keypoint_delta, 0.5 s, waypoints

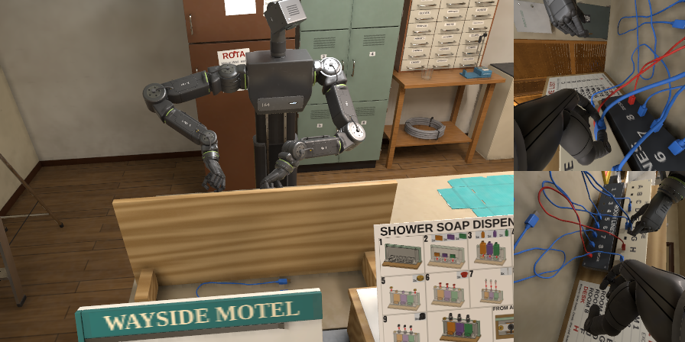R -204 834 1158, -43 69 -59, 81 0 -59, 16, tips 14 20 90, 14 60 92, 6 37 62, -8 34 55, -18 33 50. L 20 809 1049, 6 69 -72, 100 0 8, 4, tips 13 -26 91, 15 -49 92, 5 -38 53, -9 -36 47, -18 -35 43. Base. Camera 1019, -2 54 84, 100 4 0

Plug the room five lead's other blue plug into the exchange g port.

R500500500504500498497500503t500500501m500500500l500500500 L502516469492498499501497500t504478487i504520485m500500500r500500500l500500500 B500500500
